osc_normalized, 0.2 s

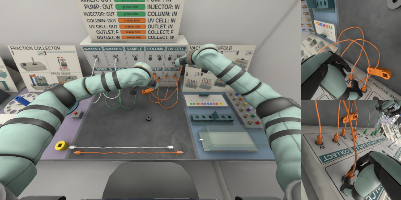R 672 -168 1077, 94 -13 -31, -1 91 -40, 3, tips 17 27 91, 16 48 91, 6 38 53. L 549 7 990, 70 31 -64, -1 90 43, 13, tips 14 -21 90, 14 -58 92, 5 -36 62. Base. Head 0 46. Camera 123 -1 1390, 62 0 -78, 0 -100 0

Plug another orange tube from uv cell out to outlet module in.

[0.012, 0.001, -0.001, -0.067, 0.000, 0.002, 1.00, 0.000, 0.000, 0.000, 0.000, 0.000, 0.000, 0.000, 0.000, 0.000, 0.000, 0.000, 0.000, 0.000, 0.000, 0.000, 0.66, 0.000, 0.000, 0.000, 0.000, 0.000, 0.000, 0.000, 0.000, 0.000, 0.000, 0.000, 0.000, 0.000, 0.000]
